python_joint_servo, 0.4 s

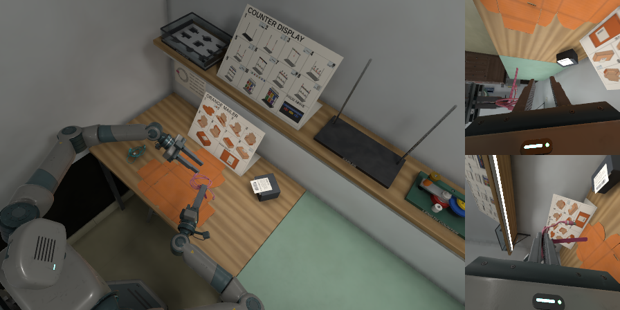R joints 60 39 -86 134 -25 -71 -6, 634 -48 1141, 93 38 -1, 0 -1 -100, 6. L joints 71 41 -72 89 110 -45 -32, 723 65 1086, 24 -82 -52, 92 36 -14, 40. Torso joints 790. Base. Camera 148 -442 2308, 49 29 -82, 63 -77 11
right.servo_j([1.048, 0.679, -1.499, 2.335, -0.442, -1.236, -0.099])
right.gripper.move(0.006)
left.servo_j([1.238, 0.710, -1.255, 1.561, 1.918, -0.784, -0.562])
left.gripper.move(0.040)
torso.move(0.790)
base.move(0.000, 0.000, 0.000)

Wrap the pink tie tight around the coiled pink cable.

right.servo_j([1.047, 0.678, -1.498, 2.334, -0.444, -1.236, -0.097])
right.gripper.move(0.005)
left.servo_j([0.772, 0.710, -0.948, 1.676, 2.155, -0.486, -1.130])
